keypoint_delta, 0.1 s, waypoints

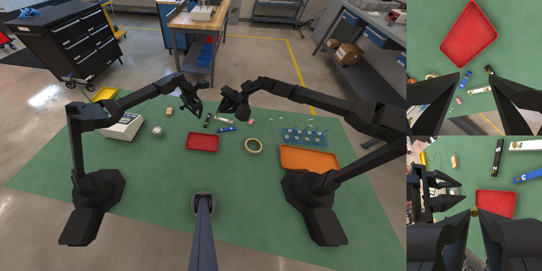R 75 432 438, -62 77 12, 77 63 -6, 11. L -30 500 477, 33 94 -7, -54 24 80, 43. Head 0 55. Camera 1508, 0 82 57, 100 0 0

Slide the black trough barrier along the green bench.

R533527503539532508538516519 L551569497437492542474518594 E498499
